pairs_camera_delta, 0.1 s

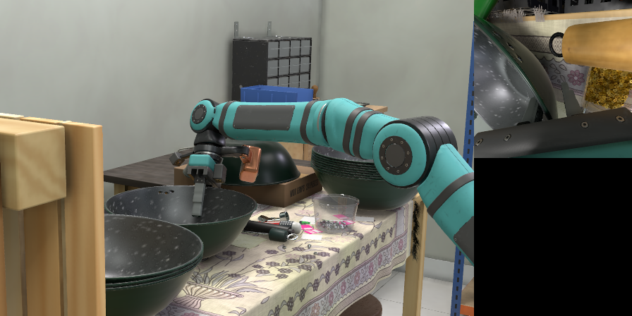R -83 123 1648, -12 94 -31, 25 33 91, 30. Camera 492, 2 -98 -20

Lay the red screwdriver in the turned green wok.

position x=+4 y=-19 z=+7 rotation rx=+4.6 ry=+0.8 rz=+0.5
